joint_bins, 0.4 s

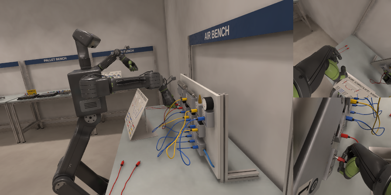R joints 88 -1 -100 67 69 -89 -165, 582 26 155, 59 25 -76, -28 -82 -49, 2, tips 18 34 106, 19 58 108, 6 45 65, -10 42 58, -21 41 53. L joints 114 95 -80 106 -82 85 -104, 403 441 410, 25 -65 -72, -68 -64 35, 14, tips 17 -27 106, 17 -67 108, 7 -44 74, -10 -41 65, -21 -39 60. Torso joints 461. Base. Camera 90 -1081 554, 24 94 -25, 96 -27 -11

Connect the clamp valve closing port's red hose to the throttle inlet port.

129 131 129 132 128 127 129 1 128 130 127 129 125 127 128 128 127 128 129 127 128 128 127 128 128 128 128 128 128 128 37 128 128 128 128 128 128 128 128 128 128 128 128 128 128 128 128 128 128 128
